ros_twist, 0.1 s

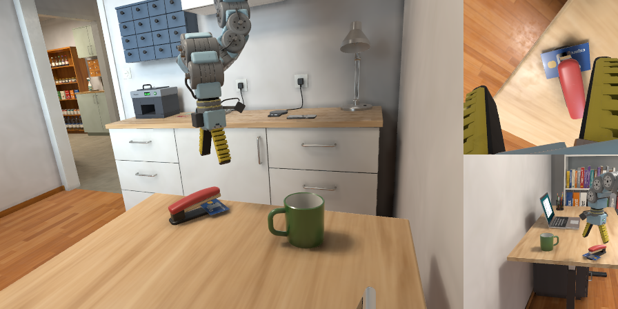R 609 135 124, 2 0 -100, 59 81 1, 92. Camera 1295 526 357, -86 -42 -28, -42 90 -9

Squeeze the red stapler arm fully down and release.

twist: {linear: {x: -0.090, y: -0.022, z: 0.065}, angular: {x: 0.00, y: 0.00, z: 0.00}}
gripper: {position: 0.092}
